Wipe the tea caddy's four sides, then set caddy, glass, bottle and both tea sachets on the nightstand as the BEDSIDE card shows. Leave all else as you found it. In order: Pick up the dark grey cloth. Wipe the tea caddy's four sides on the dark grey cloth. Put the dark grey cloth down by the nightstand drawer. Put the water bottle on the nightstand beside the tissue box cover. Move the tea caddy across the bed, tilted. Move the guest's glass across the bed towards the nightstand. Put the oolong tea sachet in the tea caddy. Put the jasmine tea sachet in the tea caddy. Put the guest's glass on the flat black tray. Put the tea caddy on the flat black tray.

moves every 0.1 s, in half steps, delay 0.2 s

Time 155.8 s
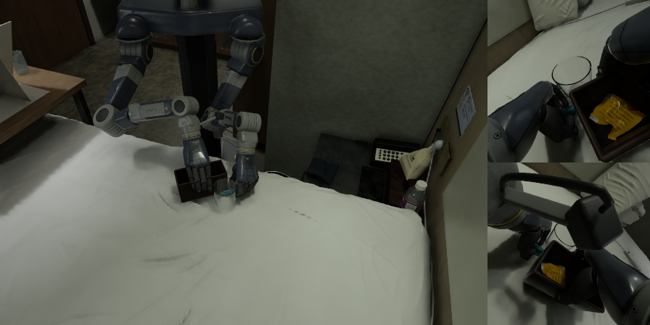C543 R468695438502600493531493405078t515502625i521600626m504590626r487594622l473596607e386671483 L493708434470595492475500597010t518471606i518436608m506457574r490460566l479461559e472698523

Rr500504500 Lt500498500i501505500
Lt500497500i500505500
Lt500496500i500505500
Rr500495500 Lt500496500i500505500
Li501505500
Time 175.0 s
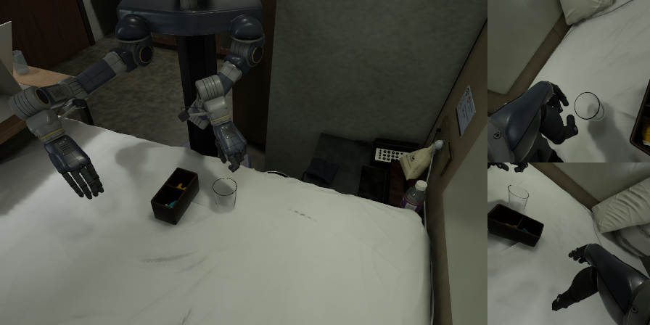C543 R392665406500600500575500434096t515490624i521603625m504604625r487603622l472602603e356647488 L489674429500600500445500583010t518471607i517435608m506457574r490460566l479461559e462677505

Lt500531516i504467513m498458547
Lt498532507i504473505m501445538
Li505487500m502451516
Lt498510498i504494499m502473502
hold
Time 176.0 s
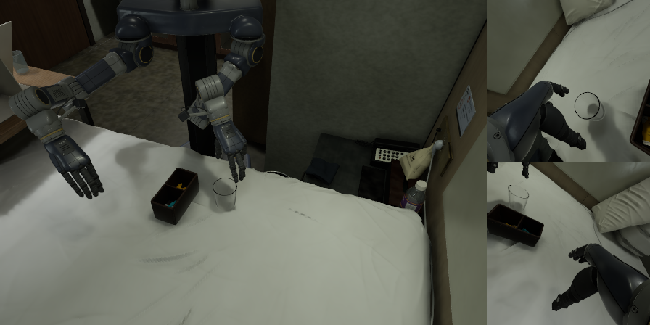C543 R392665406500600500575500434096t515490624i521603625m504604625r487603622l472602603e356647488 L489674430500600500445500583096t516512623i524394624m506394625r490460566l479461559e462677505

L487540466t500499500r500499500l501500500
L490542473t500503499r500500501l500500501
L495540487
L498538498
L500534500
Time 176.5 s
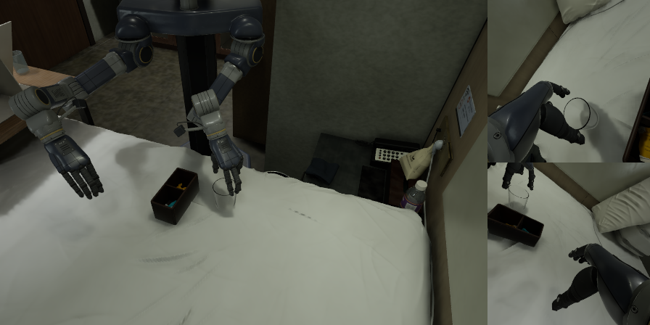C543 R392666406500600500575500434096t515490624i521603625m504604625r487603622l472602603e356647488 L486683422500600500445500583093t515506625i524398626m506397625r490459566l479461559e463679505

L502526502
L502518502
L502508502
hold
hold
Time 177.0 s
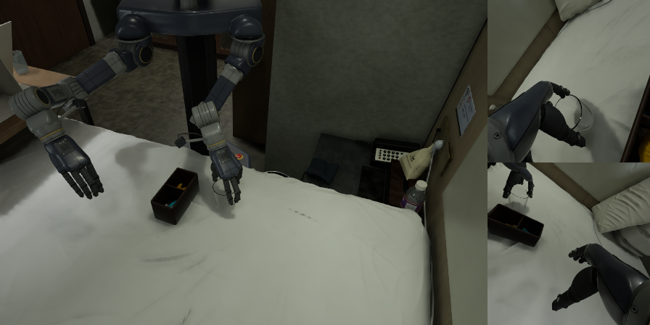C543 R392665406500600500576500434096t515490624i521603625m504604625r487603622l472602603e356647488 L485691421500600500444500583095t515509624i524399626m506397625r490460566l478461560e465683508

hold
Lt500490501i500506500m500508500
Lt500487501i500509500m500512500
Lt500488500i500509499m500512500
Lt500491499i500508499m500512500
Lt499492500i500510500m500506500
Lt499500500i500505500m500499500
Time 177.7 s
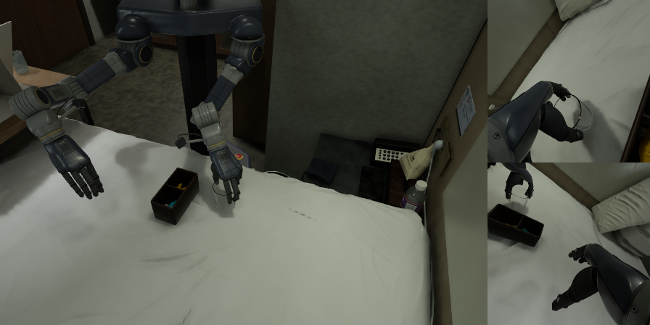C543 R392665406500600500575500434096t515490624i521603625m504604625r487603622l472602603e356647488 L485692421500600500444500583073t516496625i524408626m506408625r490460566l478461560e465684508

Lt500496500i500501500m500502499
Lt501486499i499504500m500506499r500500498l501500498
Lt501478498i499508500m500510499r500500497
Lt501476498i499511500m500511499l501500497
Li499512500m500513499r500500497l501500497
Lt501477498r500500497
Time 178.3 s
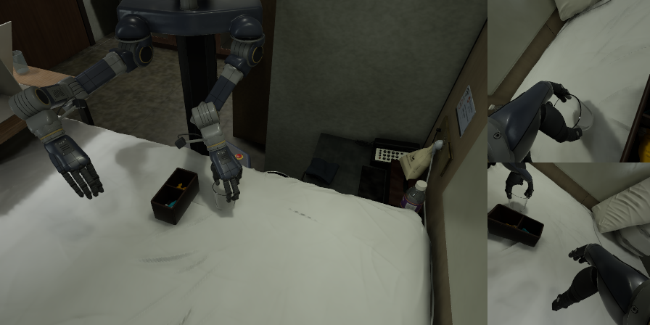C543 R392665406500600500575500434096t515490624i521603625m504604625r487603622l472602603e356647488 L485692421500600500445500583066t516493624i524413625m506411625r490460565l479461558e465684508

L502492500r500500497l500500498
L502480500r500500497l500500498
L502458502
L502436502r500499497l500499498
L503422505e486454472
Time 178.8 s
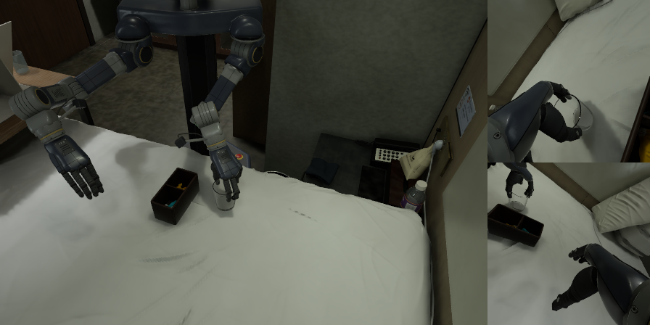C543 R392666406500600500575500434096t515490624i521603625m504604625r487603622l472602603e356647488 L485690421500600500445500583065t516493624i524413626m506412626r490460561l479461555e465683508

L508418510
L523428526r499499498l500499498
L545444547
L561458567
L573468579r500498499l500499499e500500500
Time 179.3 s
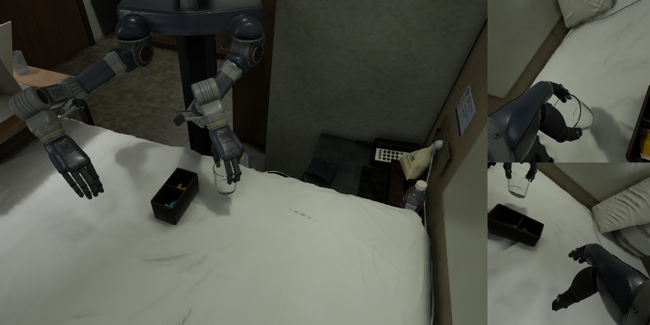C543 R392666406500600500575500434096t515490624i521603625m504604625r487603622l472602603e356647489 L487672424500600500445500583065t516493624i524413626m506412626r490459557l479460552e462673502

L578472585e476480505
L579474587e458454507
L581476587e457438501
L581476587e469432491
L581478587e488434479
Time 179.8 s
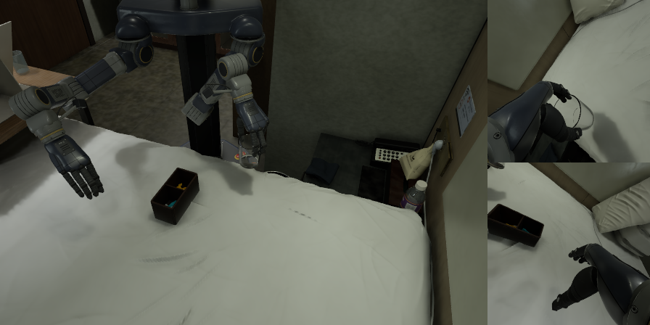C543 R393665406500600500576500434096t515490624i521603625m504604625r487603622l472602603e356647489 L507663444500600499445500583065t516493624i524413626m506412626r490457556l478458550e458669502

L583478588e503428468
L586484582e517418461
L589494573e535426454
L595508562500498498500e561448448
L603522551500496498500e582466444
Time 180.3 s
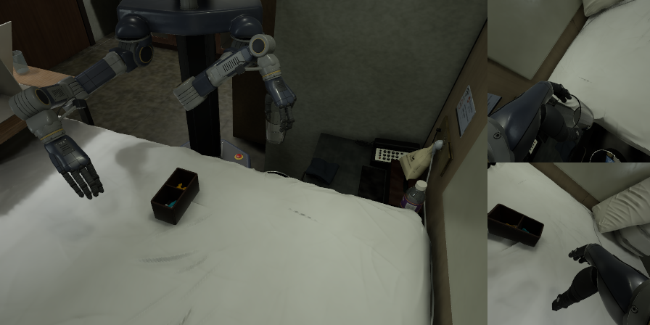C543 R392666406500600500575500434096t515490624i521603625m504604625r487603622l472602603e356647489 L529658467500600499445500583065t516493624i524413626m506412626r490457556l478458550e456649496

L607530546500496500500e598472446
L607534544500496500500e605484451
Re505502497 L605534543500496498500e611488463
L605534543500496498500e614492474
L605532543e616496482
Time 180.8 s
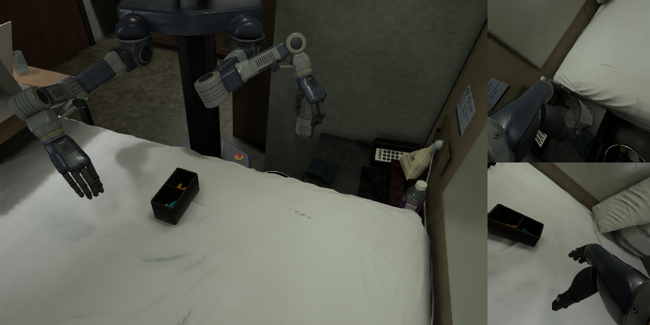C543 R393666406500600500576500434096t515490624i521603625m504604625r487603622l472602603e356647489 L557664480499600500442500582065t516493624i524413626m506412626r490457556l478458550e478638481

L605534543500496500500e616504493
L605534543500496500500e612504502
Re498494502 L605534543500496498500e608506511
L604534541500496498500e602508520
L600538538e596516527
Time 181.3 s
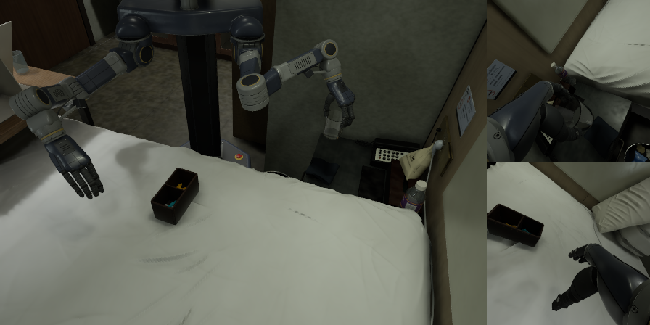C543 R393665406500600500575500434096t515490624i521603625m504604625r487603622l472602603e356647488 L586674491499600500440499580065t516493624i524413626m506412626r490457556l478458550e511637476

L596548529498496498500e581534530
L591560516
L585572504
L580580497
L575582494
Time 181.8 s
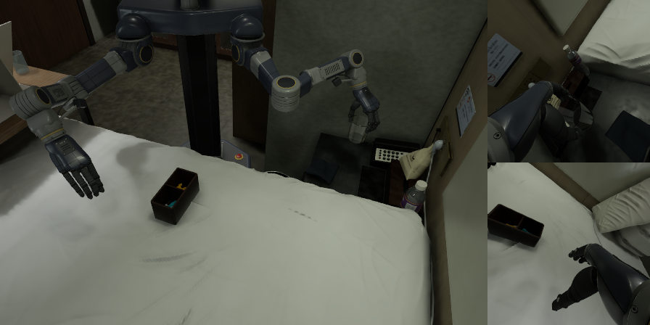C543 R393665406500600500576500434096t515490624i521603625m504604625r487603622l472602603e355646489 L614687499500600500438500578065t516493624i524413626m506412626r490457556l478458550e536643484

L571578493e543532536
L559564494e538522533
L540544494500500498500e527520526
L522524495e513514515
Le502504502
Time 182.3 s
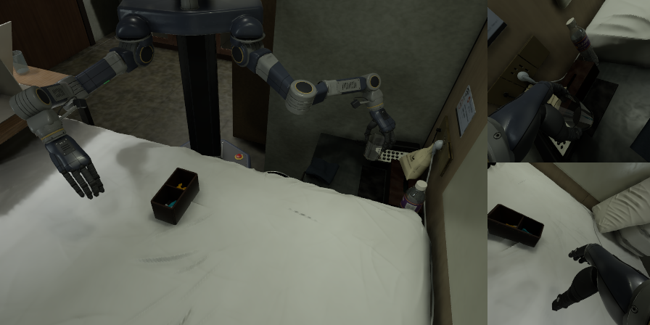C543 R393665406500600500575500434096t515490624i521603625m504604625r487603622l472602603e356647489 L634708498499600500438500578065t516493624i524413626m506412626r490457556l478458550e550652494

hold
hold
hold
hold
hold
